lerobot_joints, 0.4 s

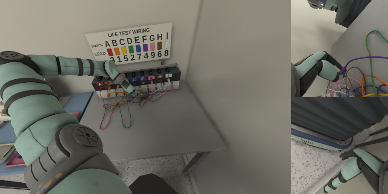R joints -15 13 -17 52 36 -22 -64, 57 -299 383, -21 -43 -88, 50 72 -47, 81, tips 13 -10 103, 18 89 104, 3 90 105. L joints 37 116 -51 109 -38 60 40, 395 411 966, 39 -3 -92, 10 100 1, 1, tips 13 -29 104, 13 -49 105, 5 -38 53. Torso joints 220. Base. Head 41 37. Camera 136 58 1349, 51 52 -68, 65 -76 -10
{"right_j1.pos": -15.2, "right_j2.pos": 13.3, "right_j3.pos": -16.6, "right_j4.pos": 51.8, "right_j5.pos": 35.9, "right_j6.pos": -21.6, "right_j7.pos": -63.6, "right_grip.pos": 100, "right_thumb_x.pos": 12.6, "right_thumb_y.pos": -10.4, "right_thumb_z.pos": 103.3, "right_index_x.pos": 17.8, "right_index_y.pos": 89.0, "right_index_z.pos": 104.3, "right_middle_x.pos": 3.4, "right_middle_y.pos": 89.7, "right_middle_z.pos": 105.3, "left_j1.pos": 36.9, "left_j2.pos": 116.4, "left_j3.pos": -50.5, "left_j4.pos": 108.5, "left_j5.pos": -37.9, "left_j6.pos": 60.1, "left_j7.pos": 39.9, "left_grip.pos": 2, "left_thumb_x.pos": 13.0, "left_thumb_y.pos": -29.4, "left_thumb_z.pos": 103.9, "left_index_x.pos": 13.5, "left_index_y.pos": -48.6, "left_index_z.pos": 105.5, "left_middle_x.pos": 5.5, "left_middle_y.pos": -38.0, "left_middle_z.pos": 53.1, "t1.pos": 220.5, "forward.pos": 0.0, "left.pos": 0.0, "turn_left.pos": 0.0, "pan.pos": 40.8, "tilt.pos": 36.7}

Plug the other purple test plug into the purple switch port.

{"right_j1.pos": -15.2, "right_j2.pos": 13.3, "right_j3.pos": -16.6, "right_j4.pos": 51.8, "right_j5.pos": 35.9, "right_j6.pos": -21.6, "right_j7.pos": -63.6, "right_grip.pos": 100, "right_thumb_x.pos": 12.6, "right_thumb_y.pos": -10.3, "right_thumb_z.pos": 103.3, "right_index_x.pos": 17.8, "right_index_y.pos": 89.0, "right_index_z.pos": 104.3, "right_middle_x.pos": 3.4, "right_middle_y.pos": 89.6, "right_middle_z.pos": 105.3, "left_j1.pos": 35.8, "left_j2.pos": 115.9, "left_j3.pos": -47.8, "left_j4.pos": 110.0, "left_j5.pos": -38.0, "left_j6.pos": 45.6, "left_j7.pos": 61.2, "left_grip.pos": 0, "left_thumb_x.pos": 14.3, "left_thumb_y.pos": -43.2, "left_thumb_z.pos": 99.1, "left_index_x.pos": 15.7, "left_index_y.pos": -34.7, "left_index_z.pos": 100.3, "left_middle_x.pos": 5.5, "left_middle_y.pos": -38.0, "left_middle_z.pos": 53.0, "t1.pos": 220.4, "forward.pos": 0.1, "left.pos": 0.1, "turn_left.pos": 0.0, "pan.pos": 40.7, "tilt.pos": 36.7}
